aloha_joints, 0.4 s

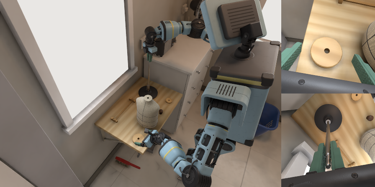R joints 115 8 -108 53 -70 85 157, 597 -83 1073, 0 0 -100, -91 42 0, 12. L joints 0 58 -31 114 -9 -36 -114, 392 352 780, 76 -5 -65, -8 -100 -2, 105. Torso joints 495. Base. Camera 62 888 1865, 37 -59 -72, -85 -53 0
[0.007, 1.009, -0.545, 1.987, -0.161, -0.631, -1.990, 0.95, 2.014, 0.138, -1.884, 0.928, -1.230, 1.480, 2.739, 0.11, 0.495, 0.000, 0.000, 0.000]

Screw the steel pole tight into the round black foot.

[0.007, 1.009, -0.545, 1.986, -0.160, -0.630, -1.990, 0.95, 2.012, 0.145, -1.878, 0.933, -1.234, 1.479, 2.681, 0.21, 0.495, 0.000, 0.000, 0.000]
